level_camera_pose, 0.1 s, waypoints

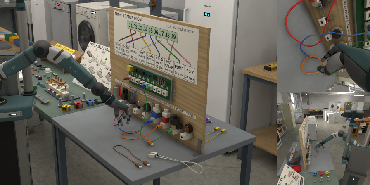R -82 916 2119, 23 89 -39, 86 0 51, 10, tips 15 29 124, 15 64 125, 6 44 74. Base. Camera 995, 0 33 94, 100 1 0
R479729780523589461586500551010t500500500i500500500m500500500 B500500500

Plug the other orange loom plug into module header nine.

R482732782526588460584500554010t500499500i500501500
